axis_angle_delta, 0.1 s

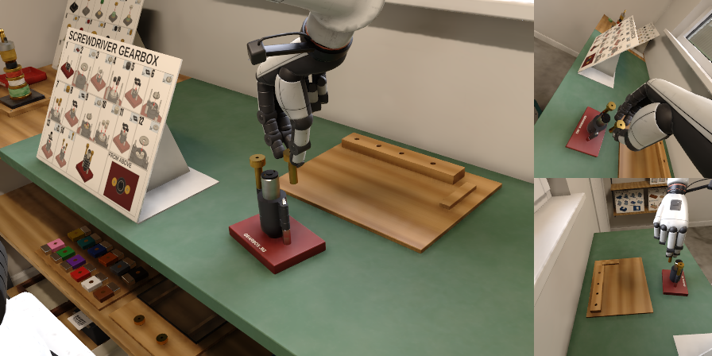R 540 -67 170, 2 1 -100, 32 95 2, 15, tips 22 48 177, 34 84 178, 8 85 178, -15 61 80, -31 60 72. Base. Camera -20 -633 566, 58 65 -49, 71 -70 -8

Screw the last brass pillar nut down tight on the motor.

position: -2.8 -0.9 -0.4; rotation: -0.02 0.99 0.16 1.2; gripper: 0.0; thumb: 0.1 1.3 -0.4; index: -0.1 -0.6 -0.2; middle: 0.0 -0.6 -0.2; ring: 0.0 0.1 0.0; little: 0.1 0.0 0.0
